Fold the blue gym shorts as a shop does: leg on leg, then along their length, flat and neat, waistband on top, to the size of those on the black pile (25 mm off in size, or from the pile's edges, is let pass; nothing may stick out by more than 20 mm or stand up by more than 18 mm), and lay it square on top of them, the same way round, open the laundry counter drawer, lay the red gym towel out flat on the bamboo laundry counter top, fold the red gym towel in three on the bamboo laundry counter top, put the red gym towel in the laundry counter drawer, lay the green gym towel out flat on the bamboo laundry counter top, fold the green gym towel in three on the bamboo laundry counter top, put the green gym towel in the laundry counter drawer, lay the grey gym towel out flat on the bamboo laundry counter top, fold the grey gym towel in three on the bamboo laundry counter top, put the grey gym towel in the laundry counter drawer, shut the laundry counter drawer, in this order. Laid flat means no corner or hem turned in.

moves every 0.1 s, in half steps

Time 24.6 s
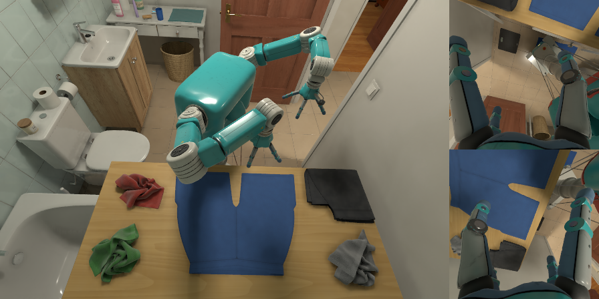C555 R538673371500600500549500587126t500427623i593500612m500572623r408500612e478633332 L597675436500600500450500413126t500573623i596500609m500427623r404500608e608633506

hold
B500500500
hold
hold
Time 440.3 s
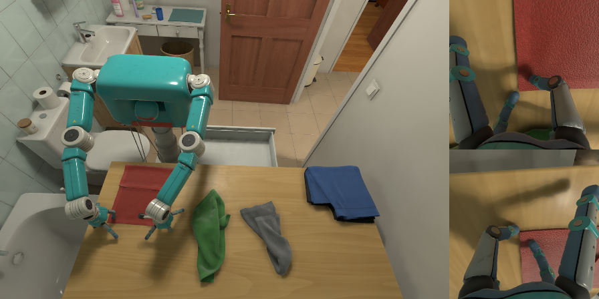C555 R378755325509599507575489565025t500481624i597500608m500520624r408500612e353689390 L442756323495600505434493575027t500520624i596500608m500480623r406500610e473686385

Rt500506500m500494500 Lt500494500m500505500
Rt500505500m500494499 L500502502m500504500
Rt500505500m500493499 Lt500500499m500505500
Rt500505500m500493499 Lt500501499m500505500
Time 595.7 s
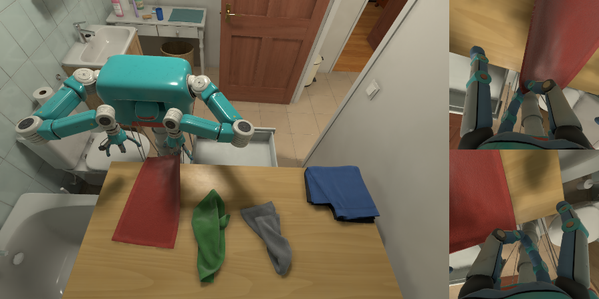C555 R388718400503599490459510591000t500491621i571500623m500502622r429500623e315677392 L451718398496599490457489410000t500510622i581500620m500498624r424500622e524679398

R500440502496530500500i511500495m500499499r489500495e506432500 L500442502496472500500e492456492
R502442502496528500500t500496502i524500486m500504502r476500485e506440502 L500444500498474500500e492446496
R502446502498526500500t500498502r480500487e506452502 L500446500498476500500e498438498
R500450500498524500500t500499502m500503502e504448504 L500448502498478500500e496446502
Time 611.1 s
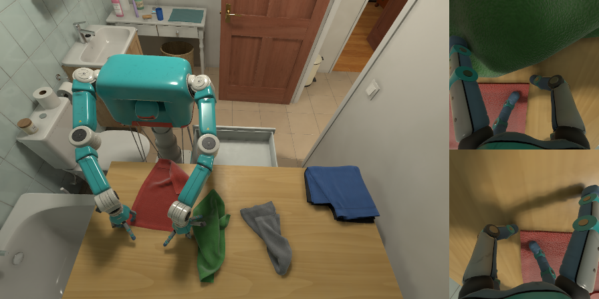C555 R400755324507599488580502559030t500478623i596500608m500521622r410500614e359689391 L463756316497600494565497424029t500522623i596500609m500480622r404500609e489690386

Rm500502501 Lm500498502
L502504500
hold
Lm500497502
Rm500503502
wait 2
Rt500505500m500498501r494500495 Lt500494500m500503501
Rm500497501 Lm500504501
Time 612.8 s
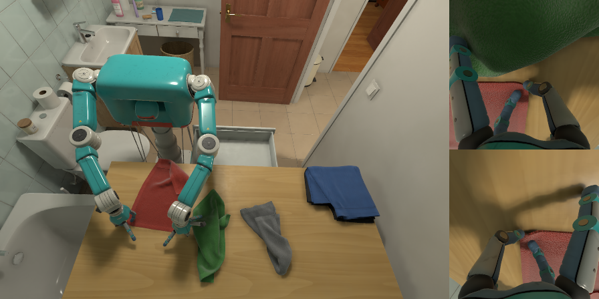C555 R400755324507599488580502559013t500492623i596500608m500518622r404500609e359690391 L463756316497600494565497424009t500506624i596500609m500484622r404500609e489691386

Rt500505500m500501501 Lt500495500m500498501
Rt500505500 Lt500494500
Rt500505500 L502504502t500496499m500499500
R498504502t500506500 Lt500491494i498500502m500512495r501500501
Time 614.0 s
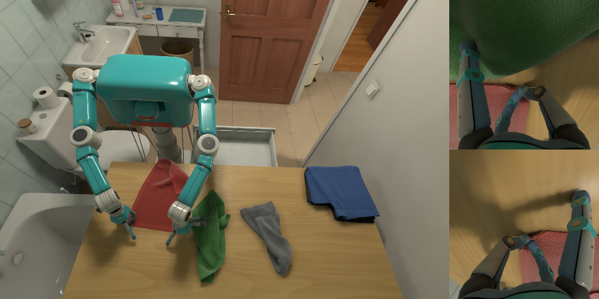C555 R400756324507599488580502559000t500503621i589500614m500516622r414500617e360690391 L463756316497600494565497424000t500496620i588500615m500489620r416500618e489691386

Ri494500504 Li496500503r504500502
Ri494500504r504500502 Li494500504r504500502
Rr504500502 L502502500r505500502
Rr504500502 Li496500502r504500502
Rr504500502 Li496500502r504500502
Rr504500502 Li495500503
Ri494500504r504500502 Li494500504r502500501
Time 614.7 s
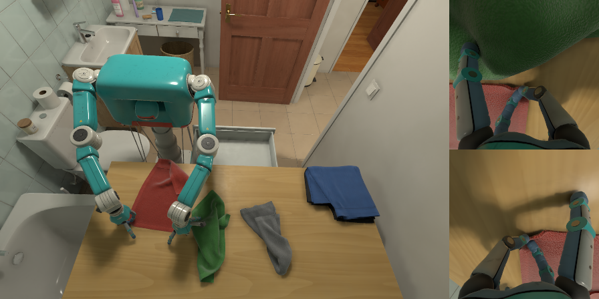C555 R400755324506599488580502559000t500503621i587500616m500516622r422500621e360690392 L463756316497600494565497424000t500496620i587500616m500489620r424500622e489691386

hold
Rr503500501
R498504500500500500500
hold
hold
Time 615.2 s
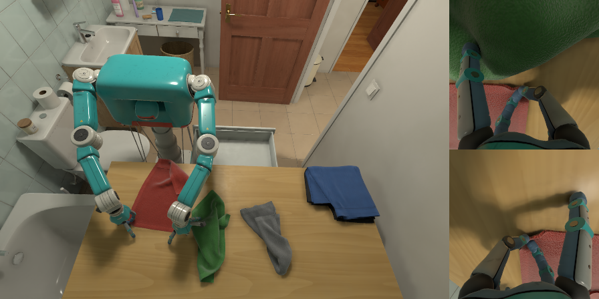C555 R400755324506599489580502559000t500503621i587500616m500516622r425500622e361689392 L463756316498600494565497424000t500496620i586500616m500489620r424500622e489691386

hold
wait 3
R498492500 L500490502i495500503
R496480502 L500476506
R496468504i495500503 L498464508i496500502
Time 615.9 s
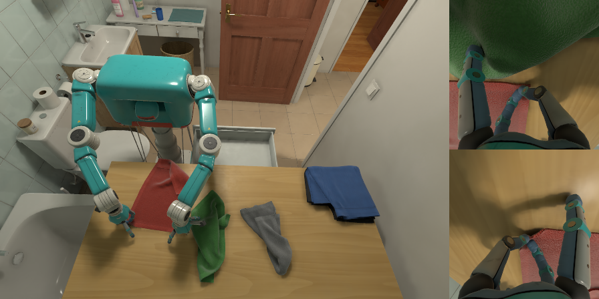C555 R400753324506599489580502559000t500503621i582500619m500515622r425500622e358689391 L463754316497600494565497424000t500496620i582500619m500489620r424500622e491690386

R496460508 L496456510498502500500i497500502
R494458510498490502500t500510493i497500502m500481489 L494454512496508498500t500503504i514500489m500498503r480500487
R496474506t500511491i498500501m500479487 L496470508496508500500t500502503i515500489m500500503
R500490504498496502500t500496504i516500488m500500503r478500486
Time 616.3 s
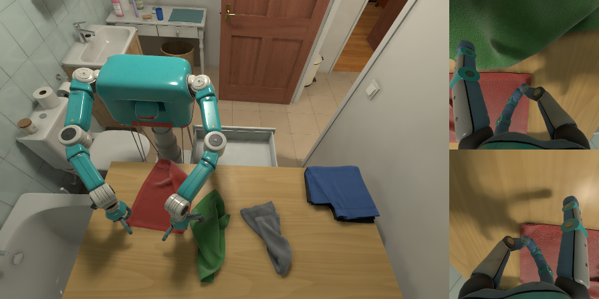C555 R399747325506599488578503563000t500504620i580500620m500512621r425500622e352686389 L462746318498600492562495422000t500499623i592500612m500487623r408500612e497686387

Rt500494503m500499502 L500498502500500500500t500504500m500504500
Rt500493503m500498502r482500488 Lm500506500
Rt500496501m500495500 L500498502
R500496502m500495500 L500496502m500506500r499500499
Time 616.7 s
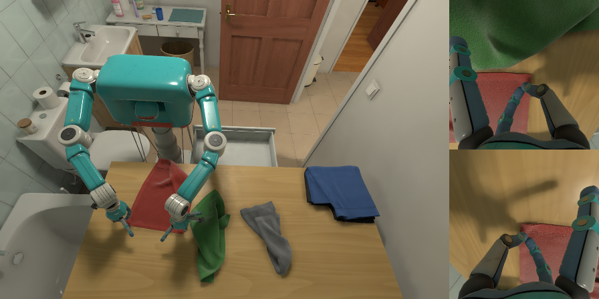C555 R399747325505599487577504563000t500498623i596500609m500510624r404500609e351686389 L462747318498600492562495422000t500504623i596500609m500492624r404500609e497686387

R500494502m500494499e498504498 Lt500498499m500505498e502504500
Rm500494499e494508496 L500494502t500489493i498500502m500516490r502500502e506508498
R500496502m500494499e492512496 Lt500485491i495500504m500520486r505500504e508512498
Rt500510494i498500502m500486491r502500501e492514494 Lt500492496m500510494e508516498
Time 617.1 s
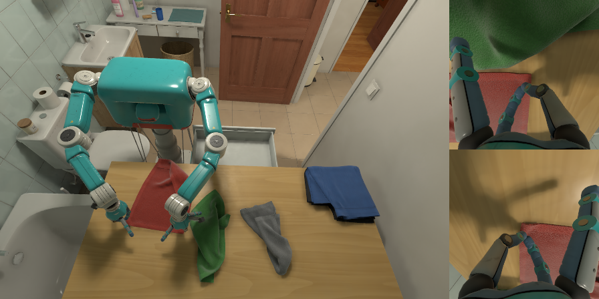C555 R399747325505599487578504563000t500496624i596500608m500507624r404500609e350687388 L462746318498600492562495422000t500502623i593500611m500494623r407500611e498688386

Rt500506497i495500504m500492495r505500504e492516494 Lt500497499i495500504m500504498r505500504e508518496
R500496502t500504498m500495497r505500504e492520494 Lt500498498i495500504m500503497r505500504e508520496
Ri495500504r505500504e492518494 Li495500504m500504497r505500504e506518496
Rt500504498i496500503r505500504e494518496 L500496502m500504497e506518496
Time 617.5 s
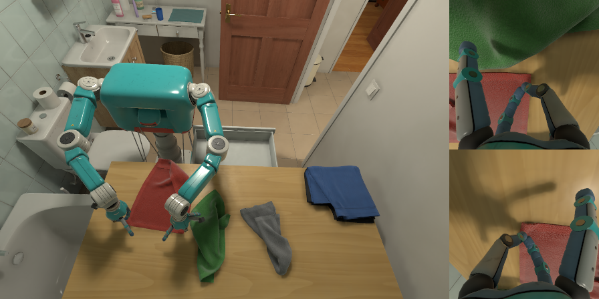C555 R399747325505599487578504563000t500497623i591500612m500507624r409500613e348691387 L462746318498600492562495422000t500503623i588500615m500493623r412500615e499692386

R500496502t500503498i496500503r505500504e494514496 Li498500501r501500501e504516498
R500498502i496500503e496512498 L498498502r499500499e502512498
R500500502m500495497r502500501 Le500508498
Rr500500499 Lm500504498r498500498
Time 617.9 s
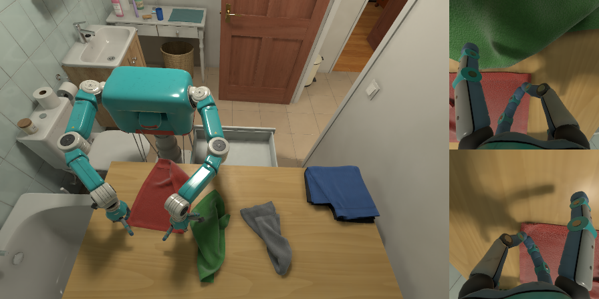C555 R399747325505599487577504563000t500497623i587500615m500507623r414500616e347694386 L462747318498600492562495422000t500503622i586500616m500493623r414500617e500694385

Rt500503498r500500499 Lr496500497
Rr499500500
Rr500500501 Lt500498499
Rr501500501
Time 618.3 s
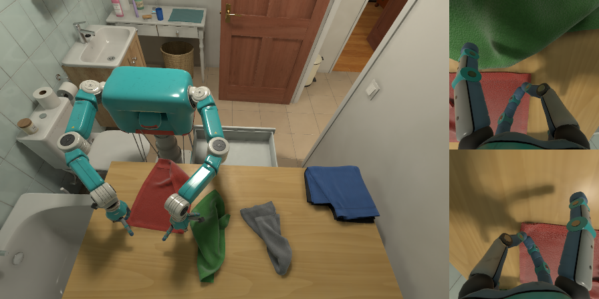C555 R399747325505599487577504563000t500497623i587500616m500507623r412500616e347694386 L462746318498600492562495422000t500503622i587500616m500493623r412500615e500694385

Rt500502498m500496497r501500500 Lm500503498r497500497
R500500500502500498500t500496500i503500498m500502499r497500498 L500500500502498502500t500504500i503500498m500498500r497500497
R500502500506502496500t500486500i507500495m500511500r492500494 L500502498504496504500t500514501i507500495m500489501
R500504500508502496500t500481501i509500493m500516501r491500493 L502504496506494506500t500519501i509500494m500484501r491500492
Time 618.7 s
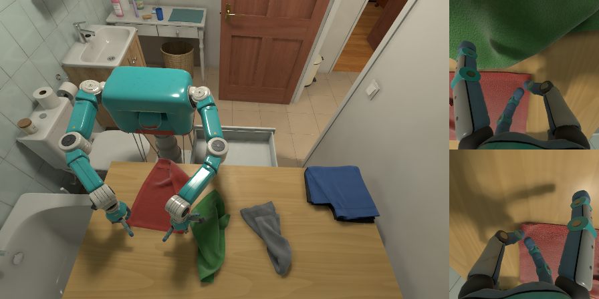C555 R399748325507599491578501563009t500489623i591500613m500511622r408500613e348694386 L462747317496600494564498423009t500511623i591500613m500489623r412500615e499695385

R500504498508502496500 L500504494506494506500t500516500i507500494
R498504498508502496500t500492500 L500506494508494506500
R498504498508502496500i502500498r497500497 L500504494508492506500t500503500i502500498m500496500
R498504496508504496500m500501500 L500504494506492506500i502500498m500499500r497500497
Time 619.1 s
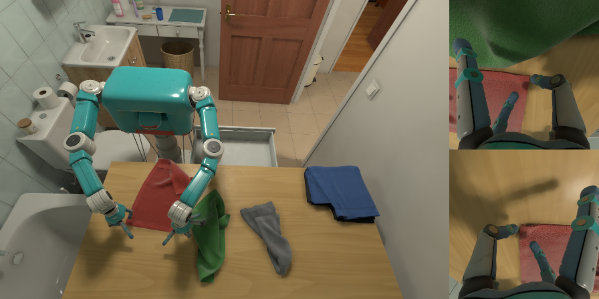C555 R399749324510599497579494561032t500478623i596500609m500523623r406500611e353695387 L462749315491600499568505427032t500523623i593500611m500477623r407500611e494696384

R500504498506502496500t500501500m500499500r497500497 L500504494506494504500t500499500i502500498r497500497
R500504500506502496500r498500498 L500504496506494504500i502500498
R500504500506502496500 L500502496504496504500m500501500
L502502498502498502500i502500498
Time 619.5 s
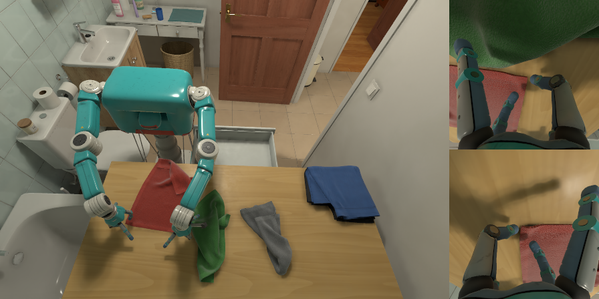C555 R399751324512599501580489559030t500479623i596500608m500522623r407500611e359695388 L462750314488599503570510430031t500522623i593500612m500478623r408500612e488696383

Rr498500498
R498496502
Li502500498
R500498502t500496500m500504500r498500498 Lt500502500i502500498m500498500
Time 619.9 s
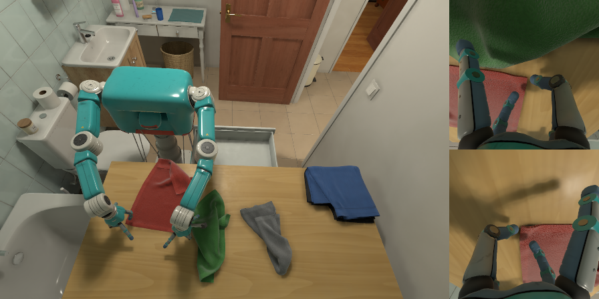C555 R399750324512599501580489559030t500479623i596500608m500521623r407500612e360695388 L462751314488599503570510430031t500522623i591500613m500478623r408500612e487696383

R500504504 L500502504
R502508504 L498506504
R502510504r498500498 L500510504502498500500
R502512504 L500512504i504500497
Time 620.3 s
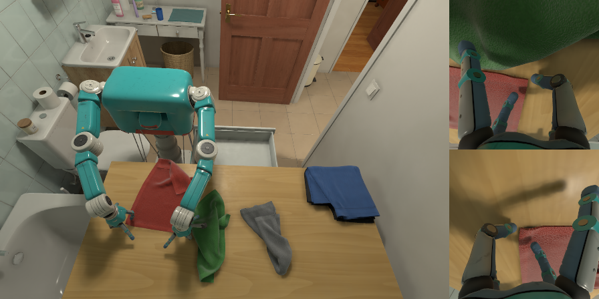C555 R399753324512599501580489559037t500475623i596500608m500525623r409500613e360696388 L462753314488599503571511430034t500524623i590500614m500476623r408500612e487696383

R500512504r498500498 L498512504
R502508502 L498508502
R502502502 L500504502i503500497
R502498502502500500500r496500497 Li503500497
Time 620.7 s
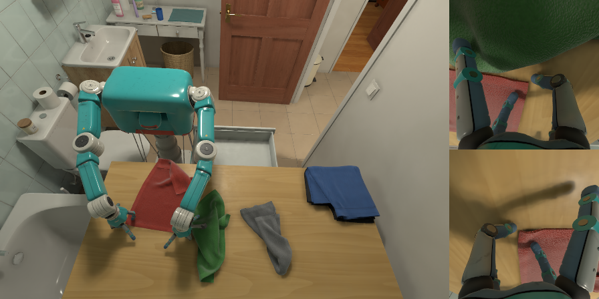C555 R400755324512599501580489559037t500475623i596500608m500525623r410500614e360697389 L462755315488599504571511430034t500524623i593500611m500476623r408500612e486698383

R498498502 Li503500497
L500496502500500502500i502500498
Rr497500497
Rr497500497 L500496502
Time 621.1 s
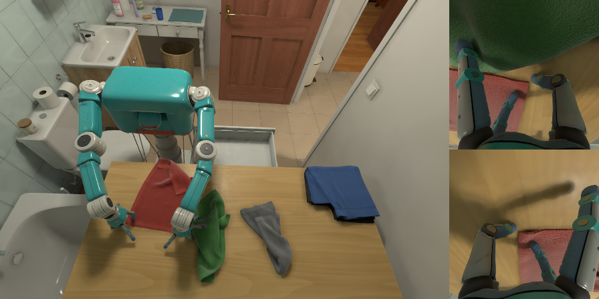C555 R399755324512599502580489559037t500475623i596500608m500525623r407500611e362697389 L462755315487599504571512430034t500524623i592500612m500476623r408500612e487698383

Rr497500497 Li502500498
R500498502r498500498 L500498502i502500498
R500502502 L498502502i502500498
R502504502 L500504502
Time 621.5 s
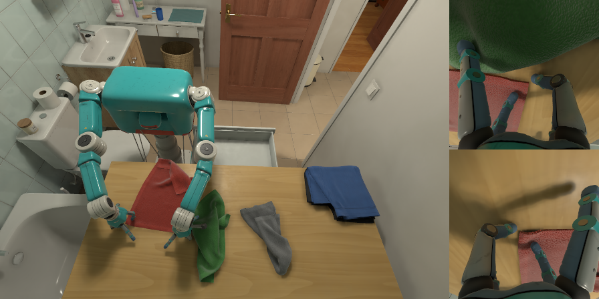C555 R399755324512599502580489559037t500475623i596500608m500525623r408500612e363697389 L462755315487599504571512430034t500524623i590500613m500476623r408500612e486698383

R502506502r498500498 L500504502
Rr496500496 L500502502
R502504504500500500500 L498504502i504500497
Rt500498501
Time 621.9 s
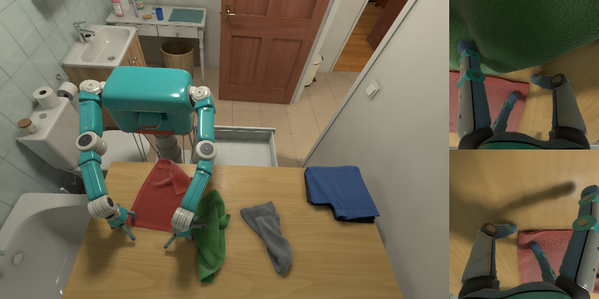C555 R399755324512599501580490559037t500475623i596500608m500525623r408500612e363697389 L462756315488599503571511430034t500524622i591500613m500476623r408500612e486698383

L498504502
Lt500501501i503500497
Li503500497
R502506502 Li503500497
Li502500498
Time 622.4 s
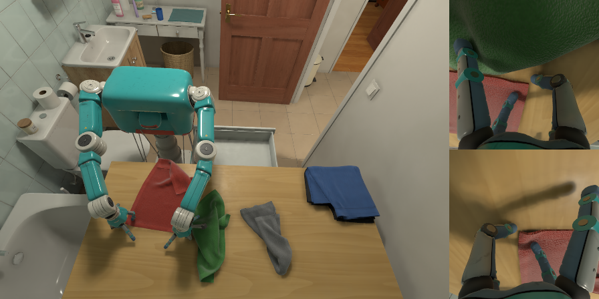C555 R399755324512599501580490559037t500476622i596500608m500525623r408500612e363697390 L462756315488599503571511430034t500524623i593500612m500476623r408500612e486698383

Rt500498502
Rt500498502
Lt500502502i502500498
Li504500496
Rt500499501m500498500 Lt500501502m500501500
Rt500505500m500494500 Lt500495500m500505500
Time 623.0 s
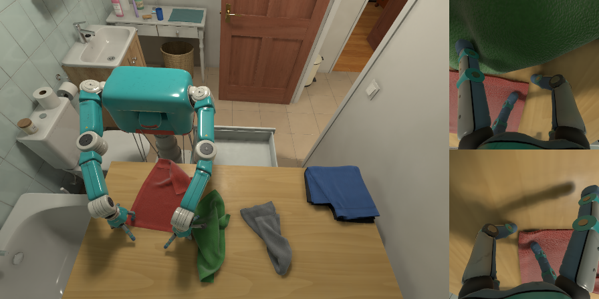C555 R399755324511599501580490559036t500476623i596500608m500525623r408500612e364697390 L462755315488599503571511430033t500523624i592500612m500476623r408500612e486698383

R502506504 Lt500494500
R502506504t500506500m500494500 Lt500493500m500506500
Rt500505500m500494499 Lt500494500m500506500
Rt500505500m500493499 Lt500495500m500506500
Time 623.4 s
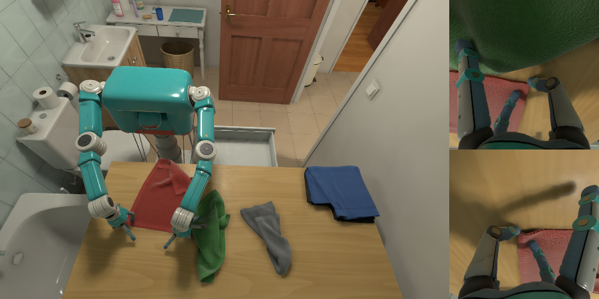C555 R400755324512599501580490559024t500483623i596500608m500520624r408500612e363697389 L462756315488599503571511430020t500515623i592500612m500482624r408500612e486698383

Rt500505500m500493499 Lt500495500m500507499
Rt500504500 Lt500495500m500507499
Rt500504500m500493499 Lt500495500m500508499
Rt500504500 L502504502t500495500
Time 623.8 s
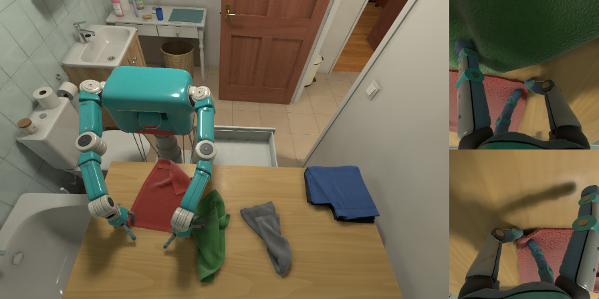C555 R400755325512599502580489559015t500488623i596500608m500516624r408500612e363697389 L461756315487599504571512430011t500510623i592500612m500485624r408500612e486698383

R498506500t500504500m500499499 Lt500495500m500502499
Rt500504500 L504506500t500495500
Rt500504500 Lt500495500
Rt500504501 Lt500494500
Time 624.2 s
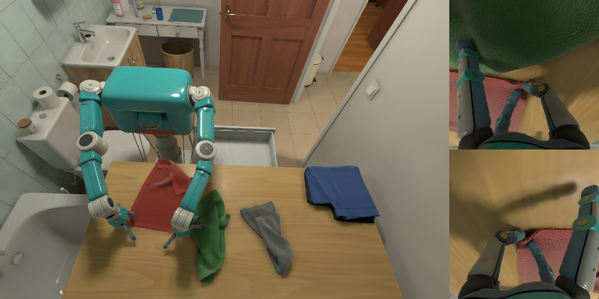C555 R400756325512599502580489559011t500493623i596500608m500517623r408500612e364697390 L461756315487599504571512430007t500505624i592500612m500484624r408500612e486698383

Rt500504501m500499500 Lt500494499
R498506502t500504500 Lt500494496m500511495
Rt500505500m500499500 Lt500487490i502500499m500524487r499500499
Rt500503499m500498499 Lt500480484i499500501m500533477r501500501
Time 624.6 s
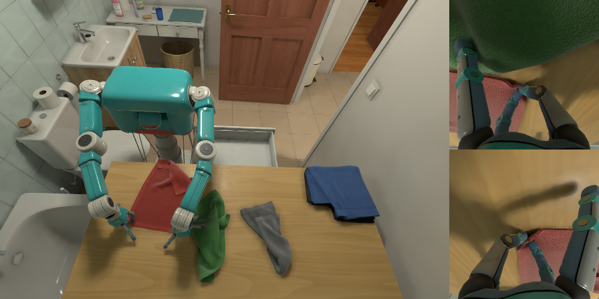C555 R400756325512599502580489559006t500498623i596500608m500517623r408500612e363697389 L461756315487599504571512430000t500498620i593500612m500490621r408500612e486699383

Rt500509494i498500502m500485493r497500498 Lt500483486i496500503m500529479r504500503
Rt500516488i496500503m500474485r499500500 L502502500i494500504r504500503
Rt500519484i495500504m500468479r503500502 L502504500t500484487i494500504r505500503
Ri495500504r506500505 Li494500504r505500503
